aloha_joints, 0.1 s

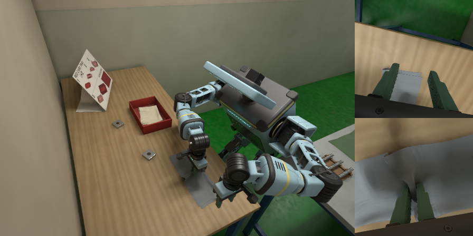R joints 129 -2 -88 72 93 -93 81, 530 77 836, 0 0 -100, -11 -99 0, 11. L joints 146 47 -95 87 -77 101 -56, 568 304 941, 0 0 -100, 99 -11 -1, 49. Torso joints 269. Base. Camera 993 531 1688, -46 -62 -63, -83 55 6
[2.544, 0.823, -1.666, 1.516, -1.338, 1.754, -0.975, 0.44, 2.257, -0.033, -1.539, 1.261, 1.625, -1.616, 1.409, 0.10, 0.269, 0.000, 0.000, 0.000]

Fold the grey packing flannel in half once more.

[2.544, 0.823, -1.666, 1.517, -1.338, 1.754, -0.975, 0.44, 2.286, -0.036, -1.512, 1.250, 1.644, -1.651, 1.404, 0.05, 0.269, 0.000, 0.000, 0.000]
